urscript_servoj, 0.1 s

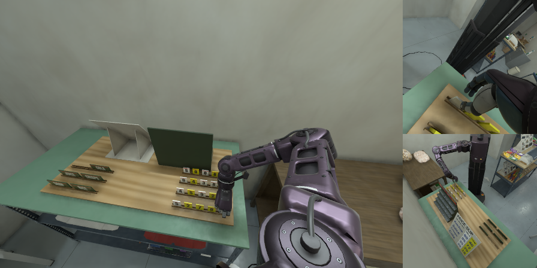R joints 75 78 -115 116 103 -62 -108, 258 -281 86, 7 -7 -99, -70 71 -10, 18, tips 12 24 105, 20 55 106, 6 54 105, -9 34 55, -18 33 50. Torso joints 791. Base. Camera 119 -54 684, 63 -46 -63, -59 -81 0
servoj([1.3107, 1.3559, -2.0060, 2.0166, 1.7998, -1.0743, -1.8823])
rq_move(199)
set_thumb([0.012, 0.024, 0.105])
set_index([0.020, 0.055, 0.106])
set_middle([0.006, 0.054, 0.105])
set_ring([-0.009, 0.034, 0.055])
set_little([-0.018, 0.033, 0.050])
set_torso([0.791])
set_base([0.000, 0.000, 0.0000])

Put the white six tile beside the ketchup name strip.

servoj([1.3049, 1.3526, -2.0074, 2.0148, 1.7970, -1.0685, -1.8884])
set_thumb([0.012, 0.024, 0.104])
